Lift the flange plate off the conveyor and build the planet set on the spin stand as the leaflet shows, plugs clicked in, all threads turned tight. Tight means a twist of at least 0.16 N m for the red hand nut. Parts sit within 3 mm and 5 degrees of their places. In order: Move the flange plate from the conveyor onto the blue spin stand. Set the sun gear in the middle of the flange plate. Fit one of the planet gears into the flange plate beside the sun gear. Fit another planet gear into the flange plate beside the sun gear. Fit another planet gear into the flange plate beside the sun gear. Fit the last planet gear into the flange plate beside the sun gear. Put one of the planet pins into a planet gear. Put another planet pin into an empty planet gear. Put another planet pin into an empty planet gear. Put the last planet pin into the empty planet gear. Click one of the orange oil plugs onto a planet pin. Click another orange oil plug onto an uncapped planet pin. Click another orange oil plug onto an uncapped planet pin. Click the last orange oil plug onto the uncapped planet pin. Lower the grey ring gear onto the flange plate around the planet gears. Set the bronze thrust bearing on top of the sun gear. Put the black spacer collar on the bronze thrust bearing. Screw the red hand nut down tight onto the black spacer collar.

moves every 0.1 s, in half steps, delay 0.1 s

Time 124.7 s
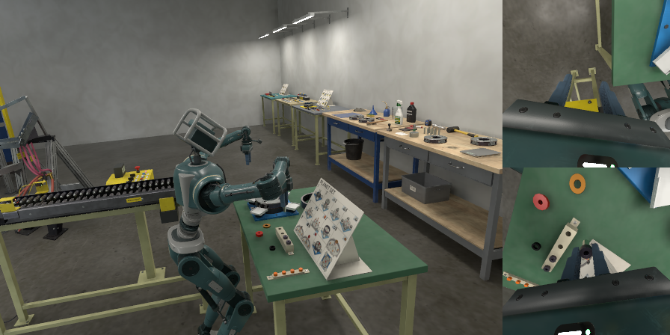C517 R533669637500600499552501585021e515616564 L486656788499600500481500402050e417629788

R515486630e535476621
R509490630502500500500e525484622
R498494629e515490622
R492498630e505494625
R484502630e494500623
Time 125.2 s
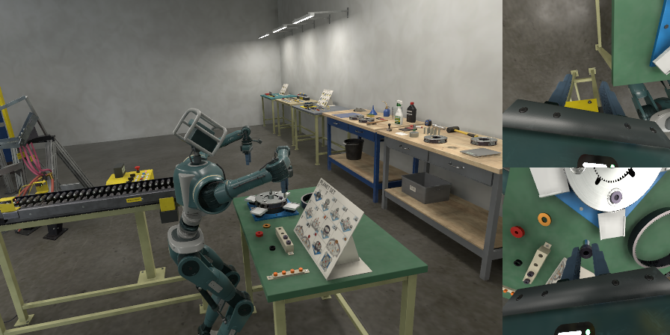C517 R536665671500600499552501585021e523610598 L486656788499600500481500402050e417629788

R477508628e486508623
R476512618e478512615
R478516607502500500500
R481520587
R488524565
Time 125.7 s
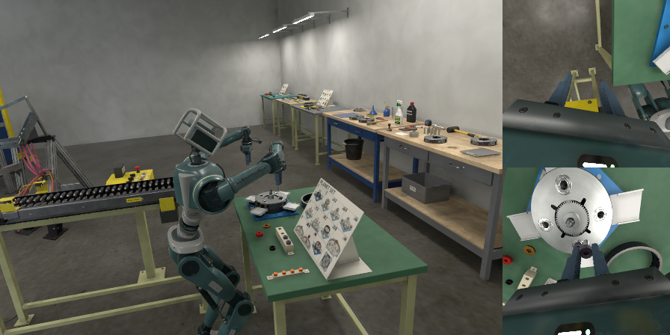C517 R530667707500600500552501586021e517613635 L486656788499600500481500402050e417629788

R494530543
R496536526
R499524513
hold
hold
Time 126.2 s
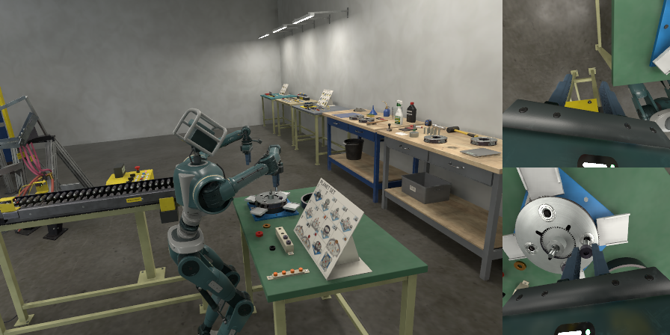C517 R528674716500600500552500586021e515617642 L486656788499600500481500402050e417629788

hold
R502512500
R502524500
R502528500
R500526500
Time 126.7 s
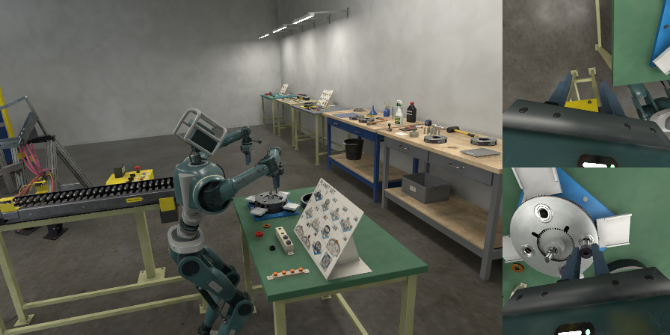C517 R528677716500600500552500586021e516619642 L486656788499600500481500402050e417629788

R502526500
R502524500
R502526500
R502526500
hold
